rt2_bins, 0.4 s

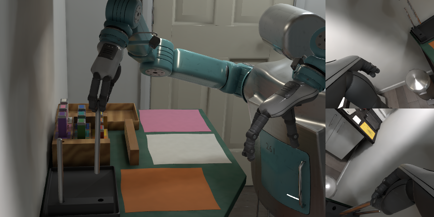R 669 -59 1072, 13 -11 -98, 64 76 0, 0, tips 16 39 124, 20 48 123, 5 56 126. L 418 222 1043, 0 0 -100, -100 0 0, 96, tips 15 12 123, 21 -106 124, 4 -106 125. Base. Camera 1034 893 1416, -45 -83 -32, -88 47 4

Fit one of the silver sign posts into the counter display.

0 128 93 133 128 128 128 255 127 124 130 129 131 131 128 128 129 128 128 128 128 128 128 0 128 128 128 128 128 128 128 128 128 128 128 128
